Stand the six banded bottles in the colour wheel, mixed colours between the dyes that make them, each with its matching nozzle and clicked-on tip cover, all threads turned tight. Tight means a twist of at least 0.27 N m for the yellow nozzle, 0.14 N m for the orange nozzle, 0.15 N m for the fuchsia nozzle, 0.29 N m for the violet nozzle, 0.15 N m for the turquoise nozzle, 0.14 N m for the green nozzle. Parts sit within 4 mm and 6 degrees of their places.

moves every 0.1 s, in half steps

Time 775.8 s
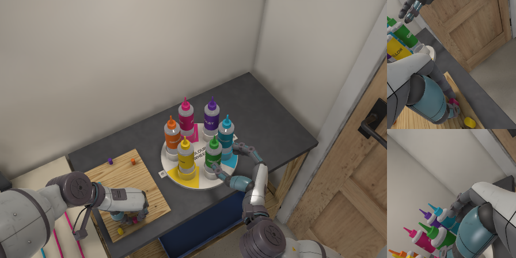C554 R520700367435521573575500567063t521516653i534599654m509599654e630732264 L452732340500600500406500467001t521458654i524427656m509445593e383620249

Lt501495498i501506498m500500499
Lt501490497i501510497m500501496
Lt501488496i502512496
Lm500500496
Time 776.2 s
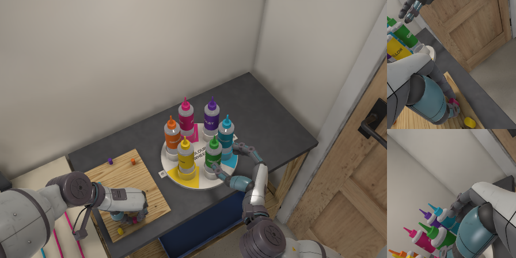C554 R520700367435521573575500567063t521516653i534599654m509599654e630732264 L452732340500600500406500467000t521457653i524428655m509446589e383620249

Lt501488497i502512496m500500496
Lm500500496
Lm500500496
hold
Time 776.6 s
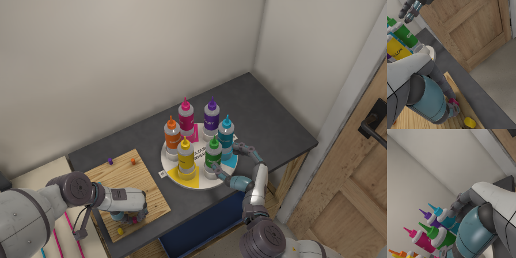C554 R520700367435521573575500567063t521516653i534599654m509599654e630732264 L452732340500600500406500467000t521456653i524428655m509446585e383620249

L500496500m500500496
L500486500
L501474503m500500496
L502466508
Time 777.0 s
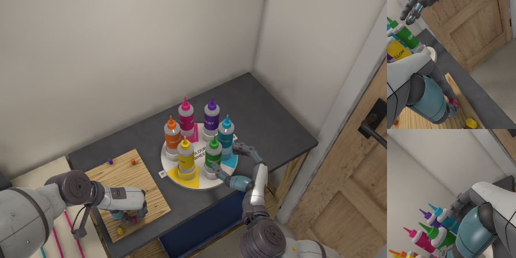C554 R520700367435521573574500567063t521516653i534599654m509599654e630732264 L452730340500600500406500467000t521456653i524428655m509446581e383619247

L506460519m500499498
L509444537
L516426559e505474537
L520410575e508466552
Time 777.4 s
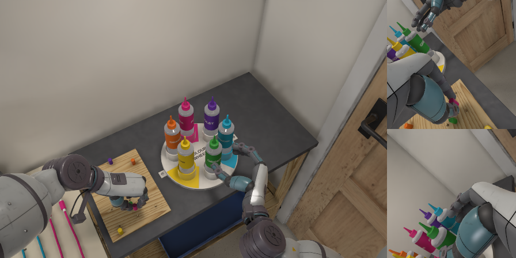C554 R520700367435521573575500567063t521516653i534599654m509599654e630732264 L454719347500600500406500466000t521456653i524428655m509445579e383617250

L524404584e512466561
L526402585e516468566
L528402586e518466567
L531408585e523466574
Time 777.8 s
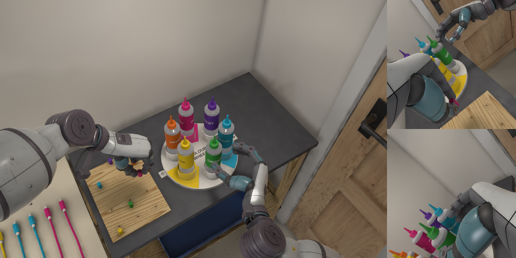C554 R520700367435520573575500567063t521516653i534599654m509599654e630732264 L459699364500600500406500467000t521456653i524428655m509445579e386609263

L536410588e527466576
L543412592500500500500e533462582
L549424593e539464587
L555438599e547470597
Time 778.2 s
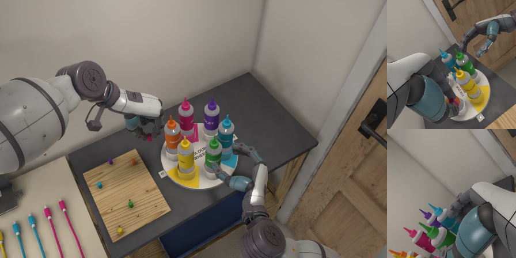C554 R520700367435521573575500567063t521516653i534599654m509599654e629732264 L467681382500600499406499467000t521456653i524428655m509445579e392602280

L558448607e554474598
L559468612e563484605
L559490612e569494604
L555508603e567506594
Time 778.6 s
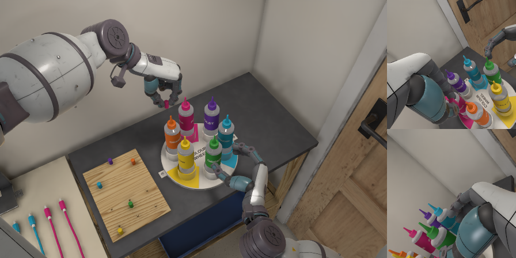C554 R520700367435521573575500567063t521516653i534599654m509599654e629732264 L479674404500600498406499467000t521456653i524428655m509445579e405599301

L547518585e560514578
L532520559e542514553
L517514535
L506508515
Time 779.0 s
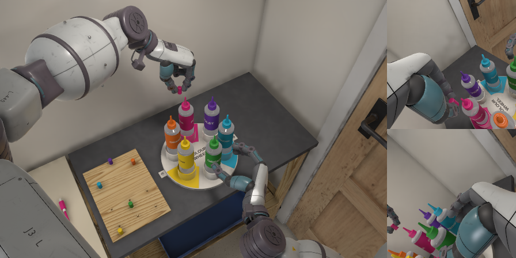C554 R521701367435521573575500567063t521516653i534599654m509599654e629732264 L487677418500600498406499467000t521456653i524428655m509445579e415601313

hold
hold
hold
L507504492t503488496m500499500
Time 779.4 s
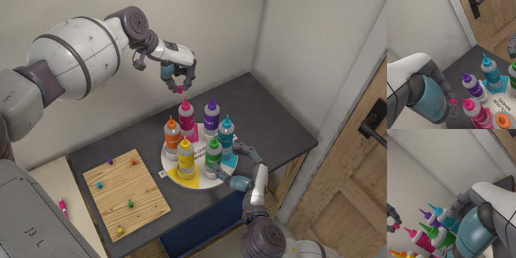C554 R520700367435521573575500567063t521516653i534599654m509599654e629732265 L487677418500600499406500466000t521456653i524428655m509445579e415601313

L514506487
L517508482
L515510485
L509514491
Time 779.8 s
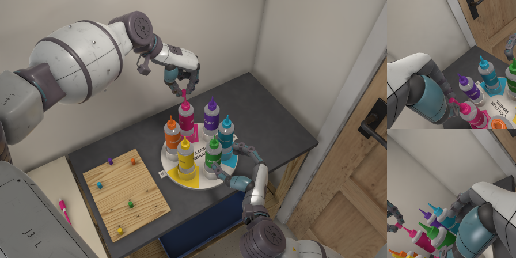C554 R520700367435521573574500567063t521516653i534599654m509599654e629732265 L490679415500600499406499466000t522456653i524428655m509444579e414601312

L504518497
L500520500
L500518500t501492498i501509497e502502501
L500512500t500497499i500503499
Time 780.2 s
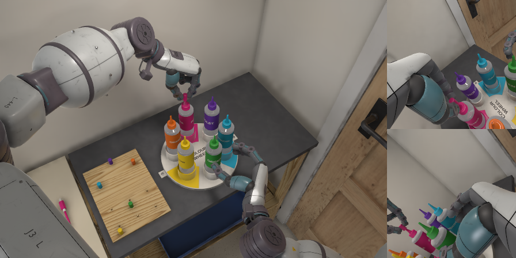C554 R520700367435521573575500567063t521516653i534599654m509599654e629732264 L491682415500600499406499466000t522456653i524428655m509444579e414603313

Lt500501500i500499500
R501502498
Lt500501500i500499500
hold
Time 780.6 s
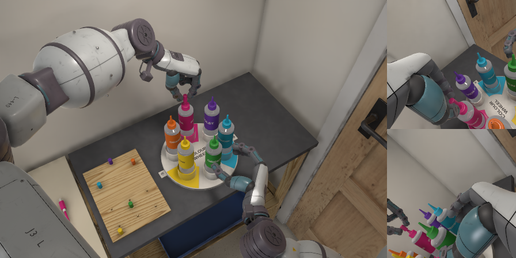C554 R520700367435521573575500567063t521516653i534599654m509599654e630732264 L491683415500600499406500466003t522458653i524426655m509444579e414603313

Lt501503500i500497500
Lt500505500i499495500m500502503
Lm500501504
Lt499502500m500501509
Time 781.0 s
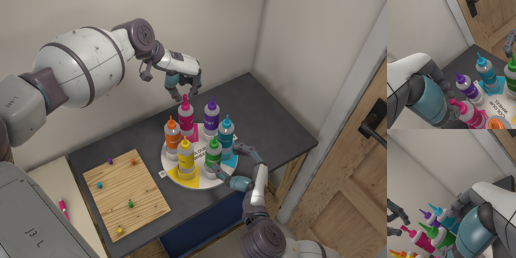C554 R520700367435521573575500567063t521516653i534599654m509599654e630732264 L491683415500600499406500466008t522462653i523422655m509445581e414603313

Lm500499506
Li500501500m500500504
L500498500m500500503
L500490500m500500503
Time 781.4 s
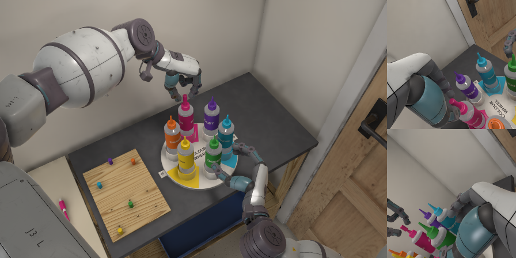C554 R520700367435521573575500567063t521516653i534599654m509599654e630732264 L491683415500600499406500466009t521463653i523422655m509445588e414603313

L500478500t500498500i500503500m500500505
L502472501t500495500i501507500
L503474499
L503484499t500495500i501507499
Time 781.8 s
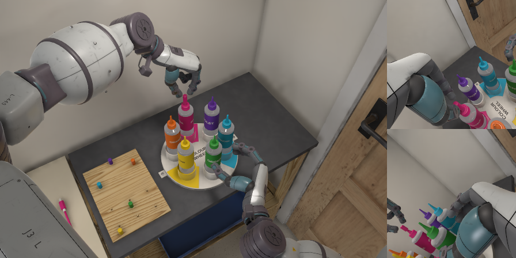C554 R520700367435521573575500567063t521516653i534599654m509599654e630732264 L491678415500600499406500466002t521459653i524427656m509445592e414601312

Lt500496500i501507500
Lt500496500
Lt500496500i501505500
Lt500496500
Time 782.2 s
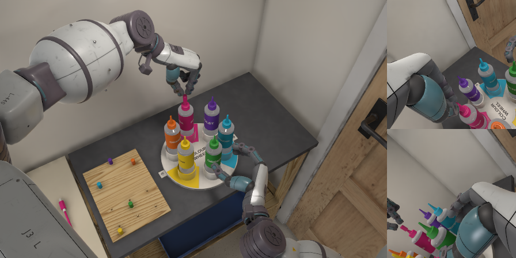C554 R520700367435521573575500567063t521516653i534599654m509599654e630732264 L491677415500600499406500466000t522454653i525434656m509445593e414601312

Lt500495500
Lt500495500
L500504500t500496498i500505498
L500510500t500497499i500505499m500500497
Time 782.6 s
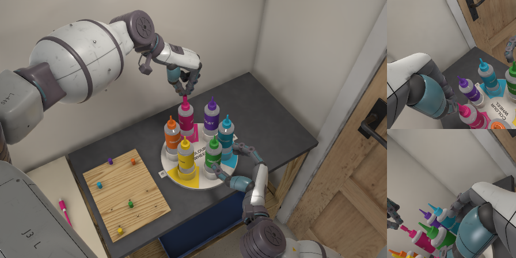C554 R520700367435521573575500567063t521516653i534599654m509599654e630732264 L491677415500600499406500466000t521451654i525434655m509445593e414601312

L499516502t500497499m500501496
L499518502
L498520499t501494498i501506498m500500497e501504503
L498526499t501489496i502511496m500500497e501508503
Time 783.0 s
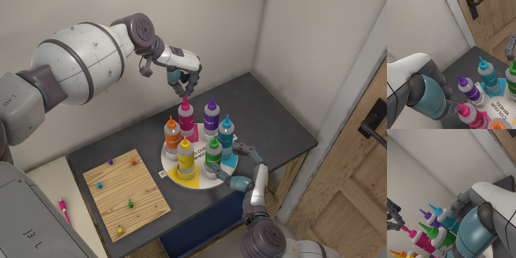C554 R520700367435521573575500567063t521516653i534599654m509599654e630732264 L491679415500600500406500466000t521451653i525435655m509446588e414602313

L496530498t502485495i503515495m500500496e501510503
L496534500m500500496e501512503
L496536500i502514495m500500496
L496538500t501491497i500507497m500500496
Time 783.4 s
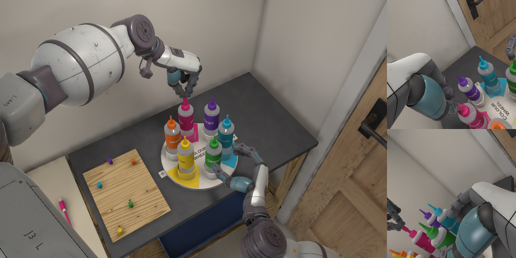C554 R521700366435520573575500567063t521516653i534599654m509599654e630732264 L491680415500600500406500466000t521451653i526437655m509446583e414602313

Lt500494499i499503499m500499499
Li500503499m500500503
hold
Lt501495499i500502500m500500504
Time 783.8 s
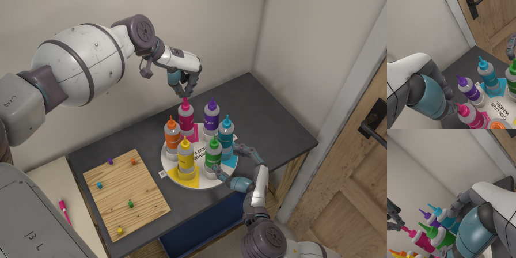C554 R521700366435520573575500567063t521516653i534599654m509599654e630732264 L491680415500600500406500466000t520452654i525437655m509446584e414602313

L495536502t501496499i500500501m500500505
L495526502t502492497i501505498
L495512502t502485495i502513495m500500501
L495496502t502491497i501506498m499500500
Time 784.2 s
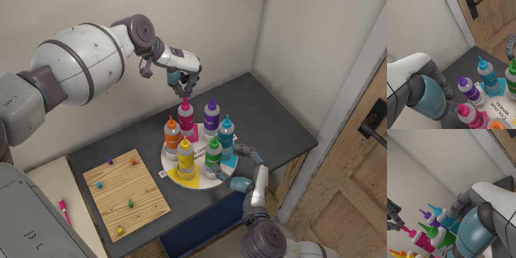C554 R521700367435521573575500567063t521516653i534599654m509599654e630732264 L491679415500600500406500466000t521452653i525438654m509446589e414602313

L494482499500496500500t501502499i499492500m500500502
L484474491500490500500t501510500i498483501m500500504e485478478
L469474481500484500500t501511500i498482501m500500504e475472466
L448486469500482500500i498489500e462482449
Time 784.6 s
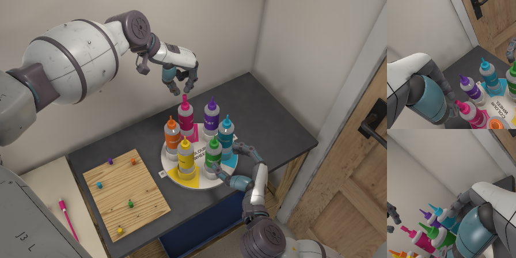C554 R520700367435521573574500567063t521516653i534599654m509599654e629732265 L488675414500600499408500461004t521459653i524424655m509446592e411598309

L432502462500482500500t500504500e455492441
L413522459500484500500i500500499e450506434
L405544457498488499500e452520435
L405564457498490499500e456532439
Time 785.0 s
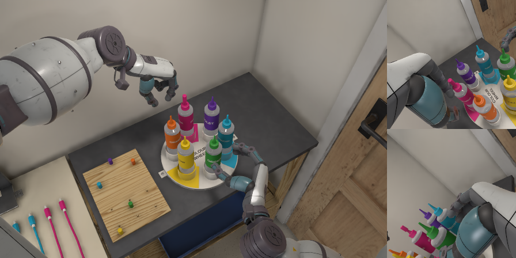C554 R520700367435521573574500567063t521516653i534599654m509599654e630732264 L471679406500600499413500451009t522463653i523421654m508446593e402599296

L413572459500492500500e461534442
L421588461500490500500e468538450
L429596463500488500500e472542455
L436600467500486500500e479538463
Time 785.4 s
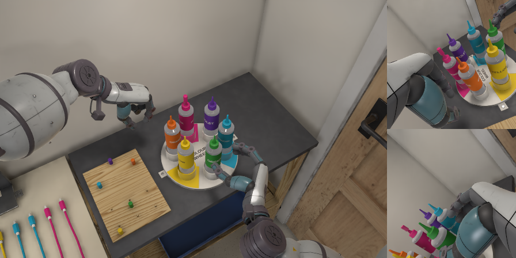C554 R520700367435521573574500567063t521516653i534599654m509599654e630732264 L455695398501600500417500444010t521463653i523421654m508446593e395606285

L440604467499486502500
L449592472500488500500
L459580475500490500500
L473556483e493522487
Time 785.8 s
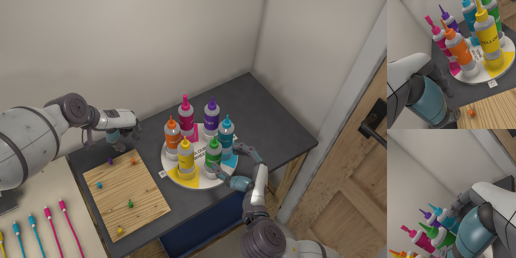C554 R520700367435521573574500567063t521516653i534599654m509599654e630732264 L444714392501600499422500438010t521463653i523421654m508446593e392615280

L482534490e497508496
L491516495499498502500
hold
hold
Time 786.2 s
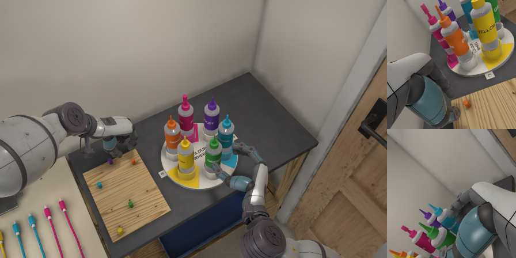C554 R520700367435521573575500567063t521516653i534599654m509599654e629732265 L442718391500600499423500436010t521463653i523421654m508446593e391615279

hold
hold
L505510498
L511522497
L516536495
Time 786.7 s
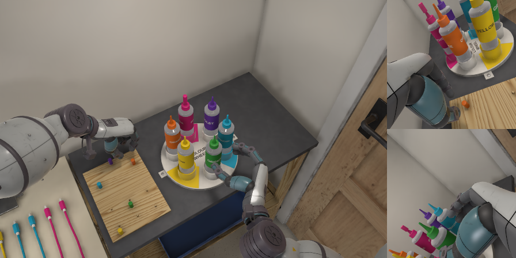C554 R520700367435521573575500567063t521516653i534599654m509599654e629732264 L443721390500600499423499436010t521463653i523421654m508446593e392616280

L518544496
L515546497
L508542498
L503532499e505512507
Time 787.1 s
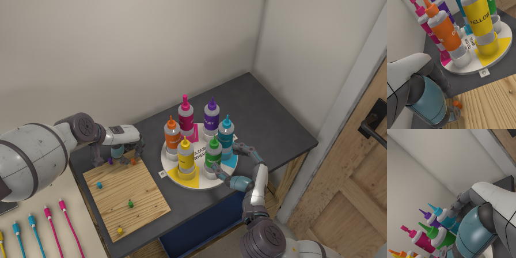C554 R520700367435521573575500567063t521516653i534599654m509599654e629732264 L446729390500600499423499436010t521463653i523421654m508446593e393620282

L501526498e505508507
L500514500
hold
hold
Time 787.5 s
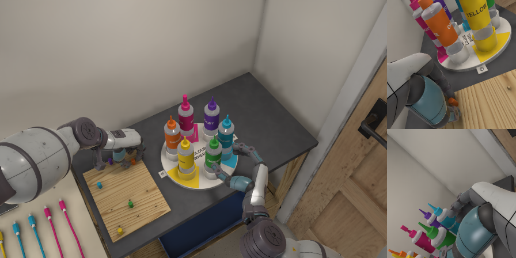C554 R520700367435521573575500567063t521516653i534599654m509599654e630732264 L446733390500600499423499436010t521463653i523421654m508446593e393622283

Lt500499500
Lt500496500i500503500
hold
Lt500496500i500503500
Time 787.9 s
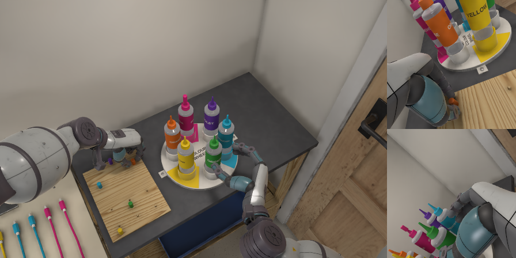C554 R520700367435521573575500567063t521516653i534599654m509599654e630732264 L446732390500600499423499436005t522460653i524423655m508446593e393622283

Lt500496500i501504500
Lt500496500
Lt500496500i501504500
Lt499500500i499500500
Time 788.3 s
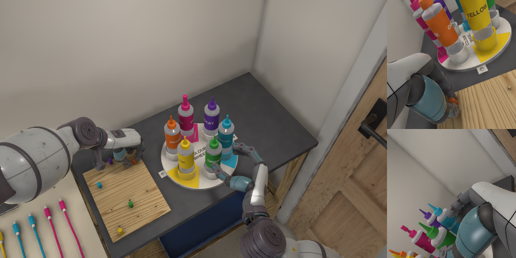C554 R520700367435521573575500567063t521516653i534599654m509599654e630732264 L446732390500600499423499436000t522457653i524426655m508446593e393622283

Lt500496499i500504499m500500499
Lt501492497i501508497m500501496
Lt502489496i502511496
Lt501490497m500500496
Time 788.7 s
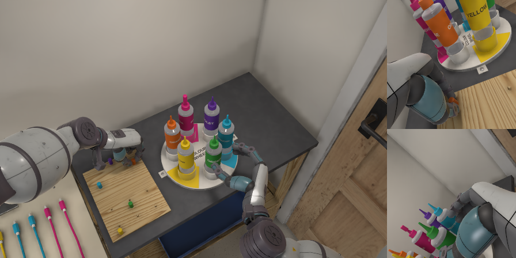C554 R520700367435521573575500567063t521516653i534599654m509599654e630732264 L446732390500600499423499436000t522455653i524427654m508446589e393622283

Lt501490497m500500496
Lm500500496
Lm500500496
hold
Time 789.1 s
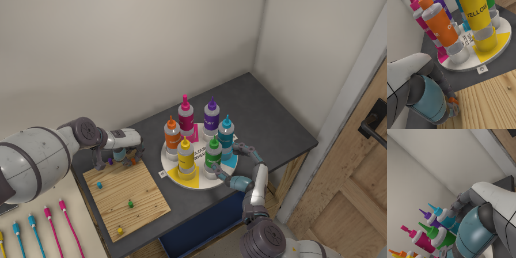C554 R520700367435521573575500567063t521516653i534599654m509599654e630732264 L446732390500600499423499436000t521456653i524427654m508446585e393622283

L500494500t501489497m500500496
L500482500
L500458500m500500496
L500432500e491466484
